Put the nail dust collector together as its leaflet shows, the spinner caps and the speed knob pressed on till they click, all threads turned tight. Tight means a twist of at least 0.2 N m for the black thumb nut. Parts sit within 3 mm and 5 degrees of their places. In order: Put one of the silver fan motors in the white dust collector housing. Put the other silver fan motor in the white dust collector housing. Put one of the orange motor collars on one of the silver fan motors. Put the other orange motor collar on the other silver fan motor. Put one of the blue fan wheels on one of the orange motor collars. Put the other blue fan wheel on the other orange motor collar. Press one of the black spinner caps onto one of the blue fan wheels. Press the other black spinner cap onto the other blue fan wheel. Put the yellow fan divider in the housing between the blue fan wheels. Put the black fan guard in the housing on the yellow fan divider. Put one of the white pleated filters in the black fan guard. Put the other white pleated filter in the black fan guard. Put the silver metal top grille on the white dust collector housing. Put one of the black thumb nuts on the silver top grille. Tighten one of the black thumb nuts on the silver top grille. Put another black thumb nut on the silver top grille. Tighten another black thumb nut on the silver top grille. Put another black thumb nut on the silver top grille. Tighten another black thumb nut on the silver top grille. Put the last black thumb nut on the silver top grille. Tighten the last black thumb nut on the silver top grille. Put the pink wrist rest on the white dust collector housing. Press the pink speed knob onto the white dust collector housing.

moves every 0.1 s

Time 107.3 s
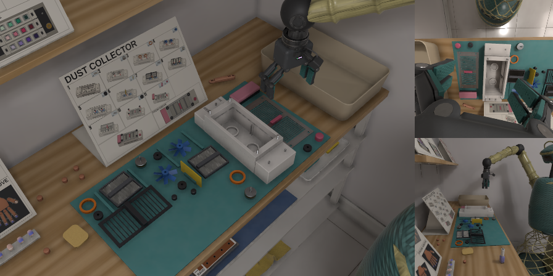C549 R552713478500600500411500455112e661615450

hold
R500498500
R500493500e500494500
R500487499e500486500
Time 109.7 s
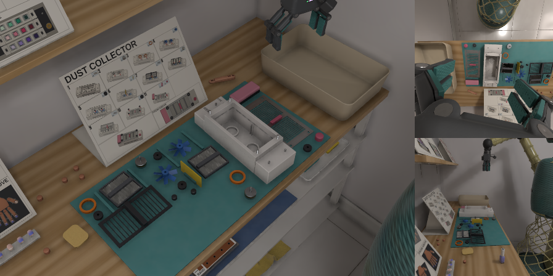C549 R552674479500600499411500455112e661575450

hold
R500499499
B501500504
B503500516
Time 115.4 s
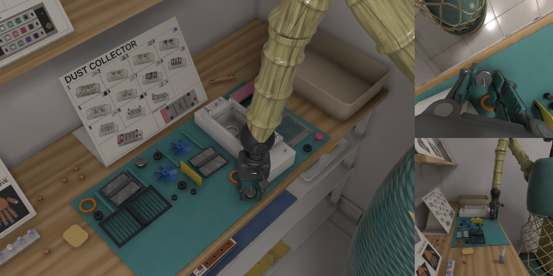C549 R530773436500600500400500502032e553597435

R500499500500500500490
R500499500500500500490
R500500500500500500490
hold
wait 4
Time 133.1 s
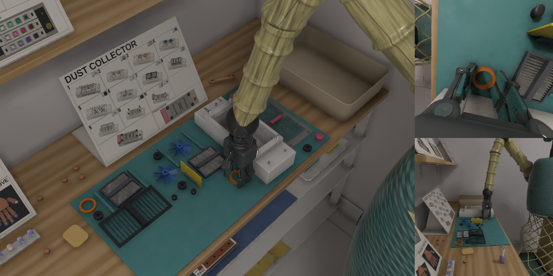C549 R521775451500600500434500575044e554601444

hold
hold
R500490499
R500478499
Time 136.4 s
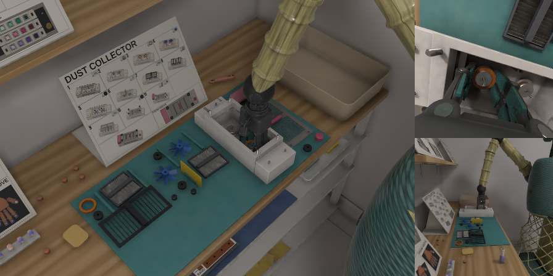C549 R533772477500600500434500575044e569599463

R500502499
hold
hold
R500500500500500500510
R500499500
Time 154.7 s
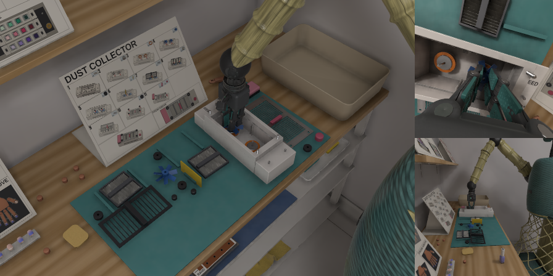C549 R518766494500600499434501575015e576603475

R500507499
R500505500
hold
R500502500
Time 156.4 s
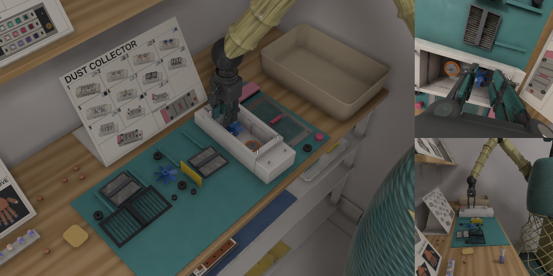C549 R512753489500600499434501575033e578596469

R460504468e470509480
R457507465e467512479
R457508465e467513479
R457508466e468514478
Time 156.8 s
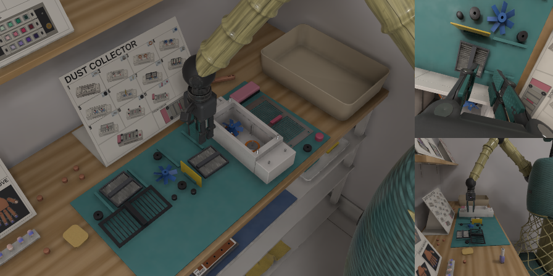C549 R492756473501600500434501575033e564601459

R457508466e470515478
R457508466e471516478
R458509466e472518479
R465513472e474519483
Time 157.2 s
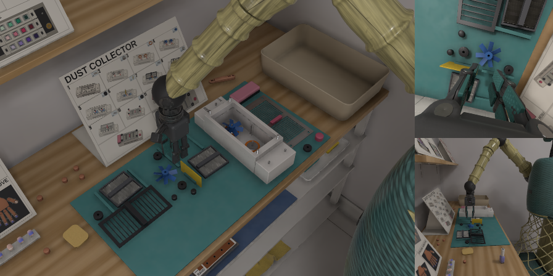C549 R474760459501600500434501575033e551608450

R473516478e478519487
R484519487e484517493
R493519495e489515498
R499512499e495508501
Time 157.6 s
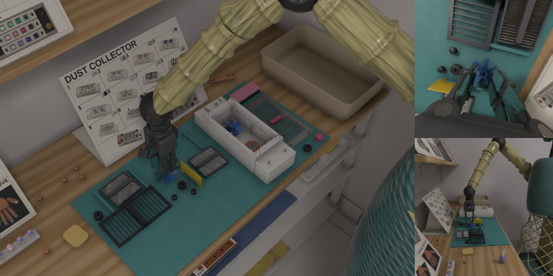C549 R468767454501600500434501575033e544615446

R501504500
R501500500
hold
R500501500
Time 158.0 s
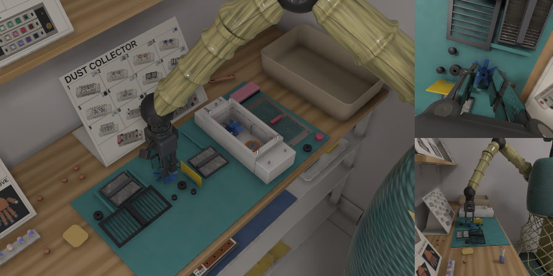C549 R468768454500600499434501575033e543616446

R500507500
R501513500
R501513500
R500509500
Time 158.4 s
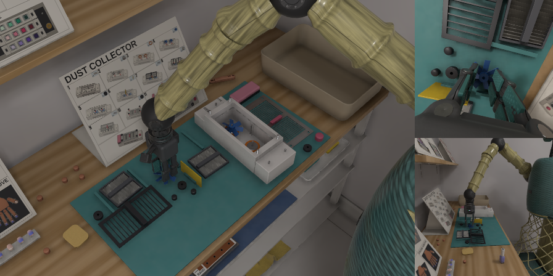C549 R468773454500600499434501575033e542619446

R500505500
hold
hold
R500500500500500500490
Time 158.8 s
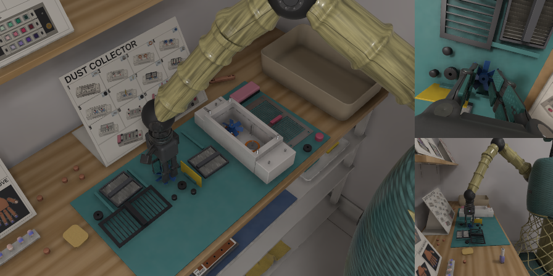C549 R468773454500600499434501575033e541620446

R500500500500500500490
R500500500500500500490
R501500500500500500490
R501500500500500500490
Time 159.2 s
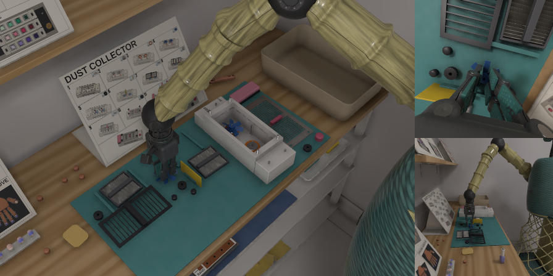C549 R468773454500600499434501575016e541620446

R500500500500500500484
hold
hold
hold
hold
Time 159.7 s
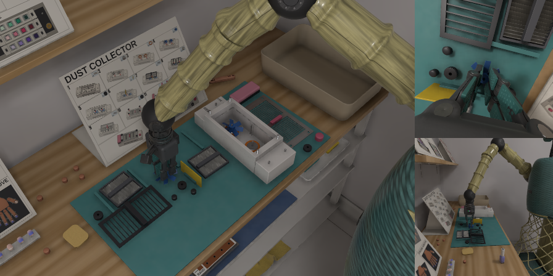C549 R468773454500600499434501575015e541620446

R500489499
R500477499
R501466500e514479499
R502463500e516477500
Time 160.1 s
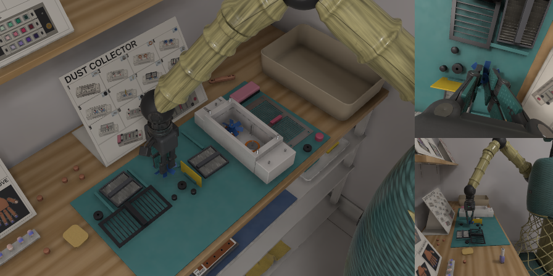C549 R468763454500600500434500575015e544614445

R506467502e517477501
R513474505e518479503
R527482509e522479507
R539486514e526477510
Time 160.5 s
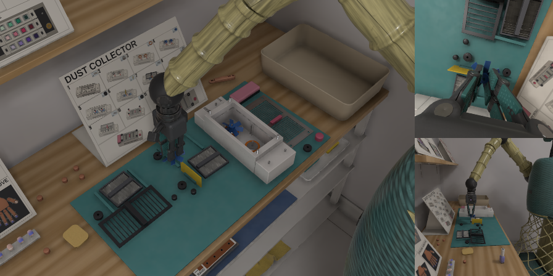C549 R477753457500600500434500575015e553604447

R547490516e528477512
R551493518e529479513
R551495518e530481513
R551495518e530482512
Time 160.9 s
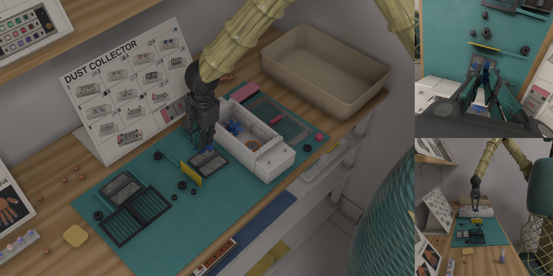C549 R498750465500600499434500575015e566594452

R552495518e530483512
R551495518e531484512
R551495517e531485511
R549496517e529487511
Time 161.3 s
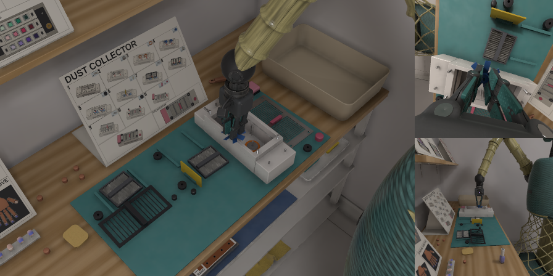C549 R518748471500600499434500575015e580587457

R542501515e523492510
R533507512e513498509
R520516508e499505507
R509522503e487511506
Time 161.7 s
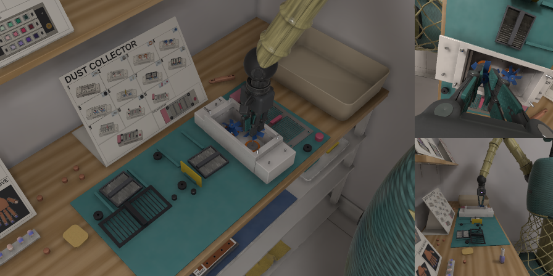C549 R533752477500600499434501575015e586586462

R503525501e482515504
R501522500e483514503
R500515499e488510502
R500506500e495504501
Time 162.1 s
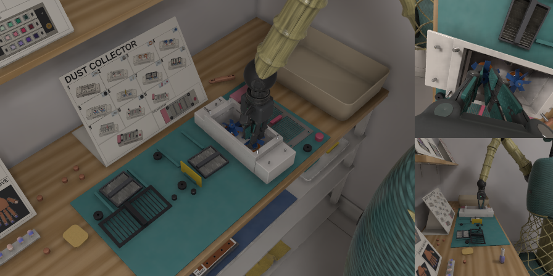C549 R533760477500600499434501575015e579591464

R500501500e499501500
hold
hold
R500501499
R499503499
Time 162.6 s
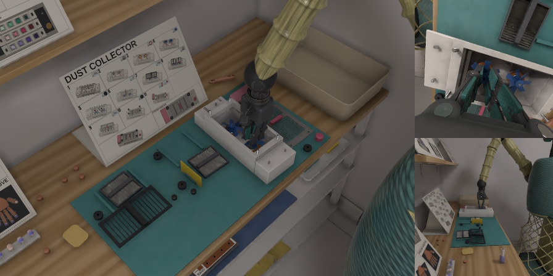C549 R533761477500600499434501575015e579592464

R499505500
R500505500
R500507500
R500509500
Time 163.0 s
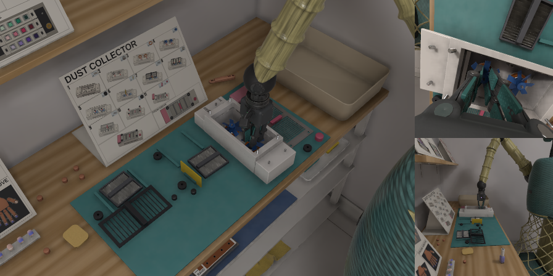C549 R533764477500600499434501575015e577593464

R500510500
R500509499
R500507499
R500505500
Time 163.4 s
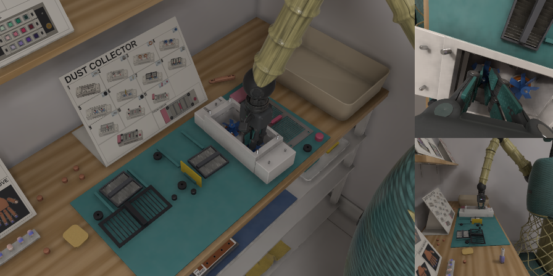C549 R533767477500600499434501575015e574596465

hold
hold
R500501500500500500514
R500500500
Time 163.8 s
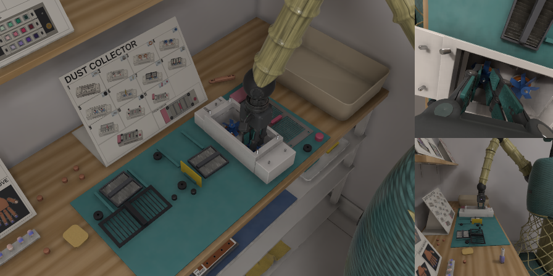C549 R533767477500600499434501575028e574596465

R500499499
R500496499
R500484500e512489498
R500472500e521481496
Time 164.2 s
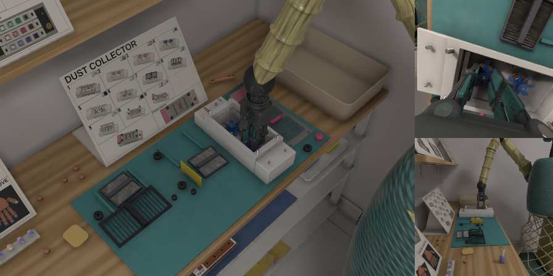C549 R533763477500600499434501575029e576594464

R499468498500498500500e523480495
R495472494500496500500e519483494
R486480487500492500500e508490492
R478488479500487499500e497496491
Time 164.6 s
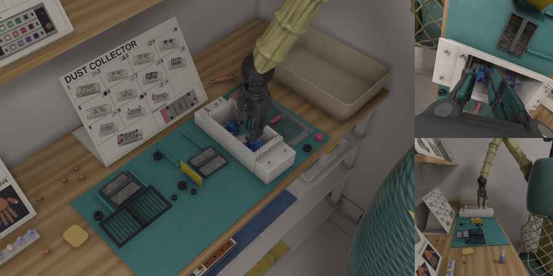C549 R530752473500600500427500569029e583587461

R473495474500484499500e489502492
R471501472500482500500e485506494
R472504473500481500500e484508496
R473503474500481501500e485508497
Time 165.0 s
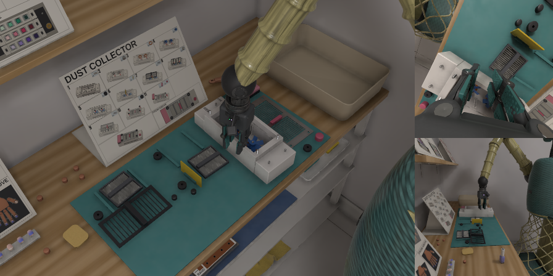C549 R517752461501600500412501547029e577589458

R474503475499481501500
R475503475499481500500
R475504475500481500500
R475504475500481500500
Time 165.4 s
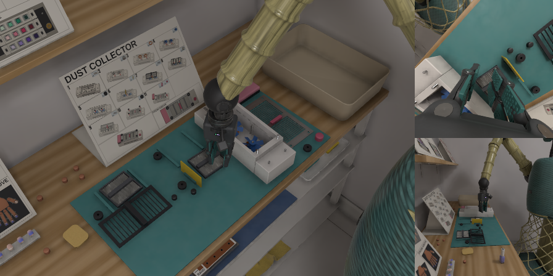C549 R508754452501600500403501523029e570593456

R474503474500481501500e486512500
R473504473500481501500
R472508473500481500500
R472512473499483500500
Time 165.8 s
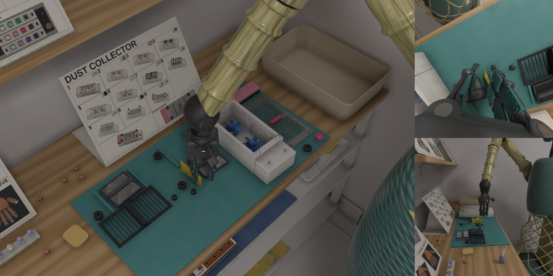C549 R495757439501600500400501491029e563599454

R479515480499488500500
R489516489500492501500
R496511495500496501500
hold
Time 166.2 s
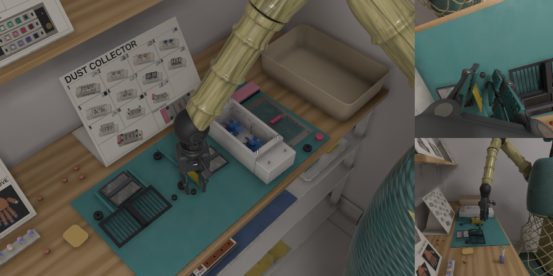C549 R490762434501600500402501481029e556605453

hold
hold
R500507501e497506503
R500515501e493510503
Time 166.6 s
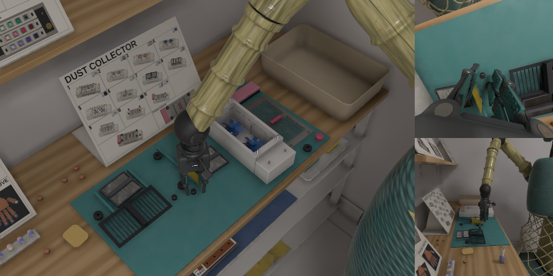C549 R490764434501600500402501481029e555606453

R500520500
R500519500
R501517500
R500514500
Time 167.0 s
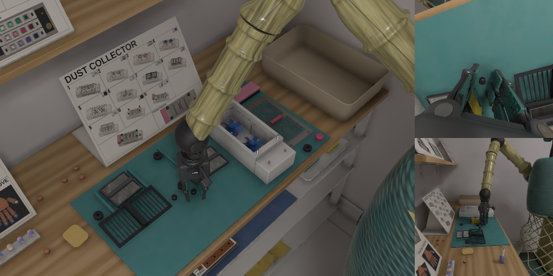C549 R490771435501600500402501481029e551611453

R500512500
R500508500
R500504500
hold
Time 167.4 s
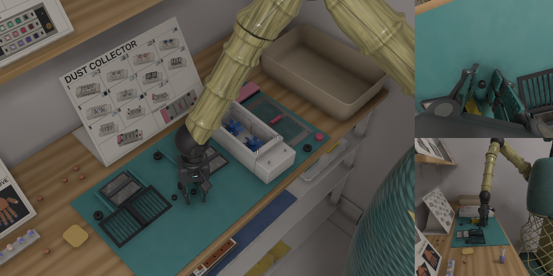C549 R490775435501600500402501481029e548613452

hold
hold
R500500499500500500471
hold
hold
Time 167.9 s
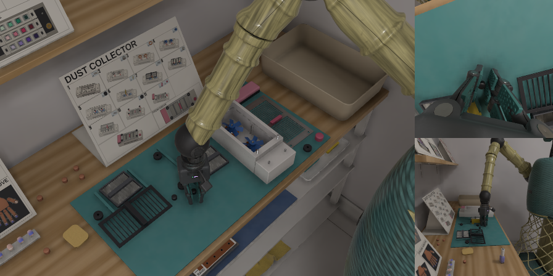C549 R490775434501600500402500481015e548613452

hold
hold
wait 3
R500489500
R500477500e514486505
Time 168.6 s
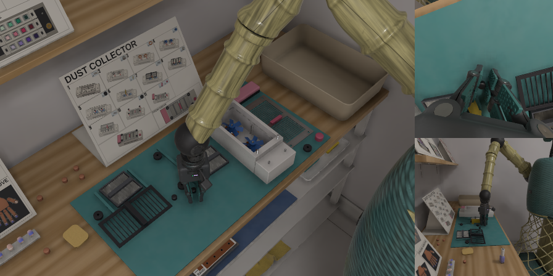C549 R490772435500600500402500481015e549612452

R501468500e519481507
R502466501500501500500e521480506
R505469505500504500500
R511476510500509499500
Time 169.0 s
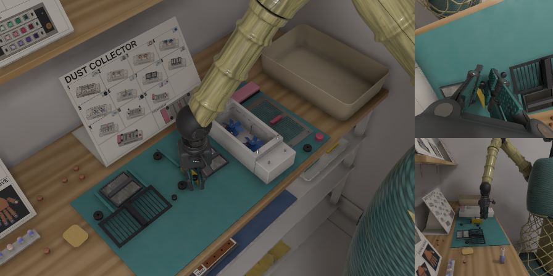C549 R492759436500600500401500485015e558603454

R521481520500515499500
R529485529500520500500
R535490534499525500500e526481508
R537493536500529500500e525484507
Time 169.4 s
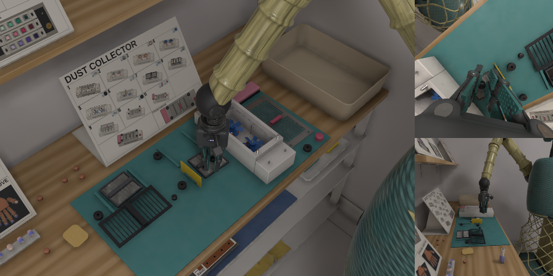C549 R505753449500600499402500518015e568594456

R537494537500530499500e523484504
R537494537500530499500e522485502
R537494537500529499500e521486503
R537495536501526499500e520488504
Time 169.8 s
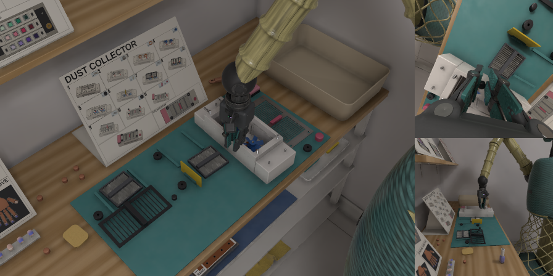C549 R521750465500600499419501558015e578588458

R532500531501521499500
R525505525501516500500
R516514515501511500500
R508520508500506500500
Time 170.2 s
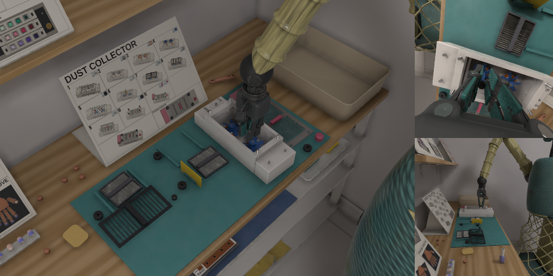C549 R530753474500600499433500574015e582587461

R502523503500502499500
R500522501
R500514499
R500506499
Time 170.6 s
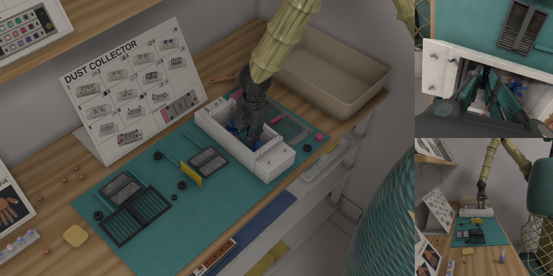C549 R530762475501600499434501575015e576593462

hold
hold
hold
hold
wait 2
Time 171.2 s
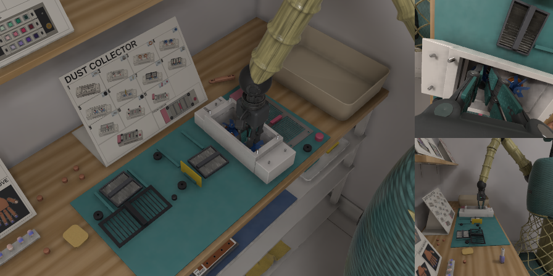C549 R530762475501600499434501575015e575593462

R500499499
hold
hold
hold
R500503500
